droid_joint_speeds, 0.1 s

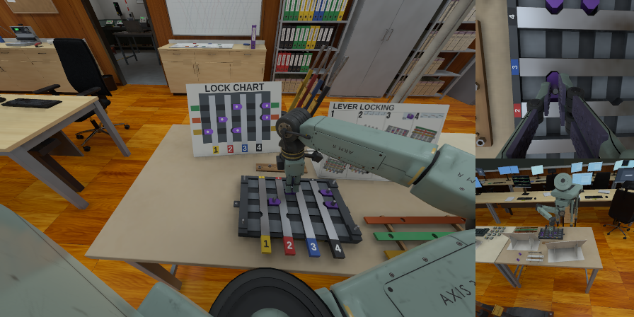R joints 55 111 -85 122 -76 93 134, 623 18 58, 3 -20 -98, -92 -39 5, 10. Torso joints 620. Base. Camera 230 37 515, 65 32 -68, 44 -90 0

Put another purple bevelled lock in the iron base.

[-0.01, 0.00, -0.02, 0.02, -0.05, -0.03, 0.02, 1.00, 0.000, 0.000, 0.000, 0.00]
